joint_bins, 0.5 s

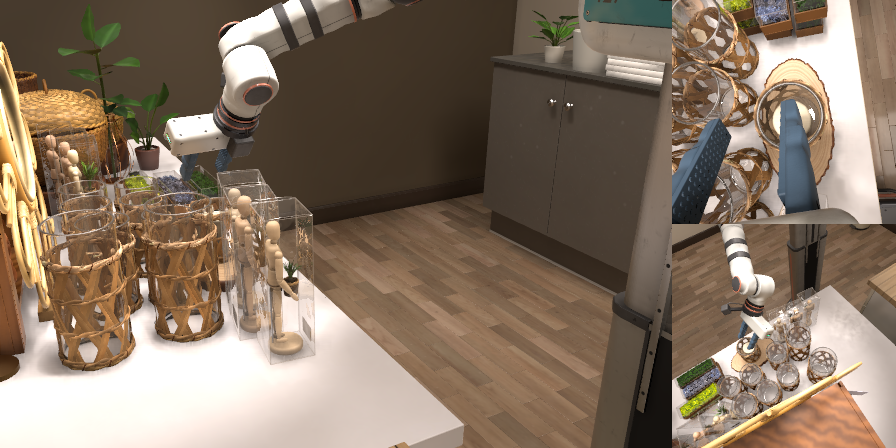R joints -19 76 71 -140 56 84, 311 -620 982, 9 -63 -77, -99 -13 -1, 51. Torso joints 933. Camera 616 396 1290, -43 -83 -37, -89 46 -1

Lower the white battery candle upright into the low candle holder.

111 146 143 139 133 149 157 128
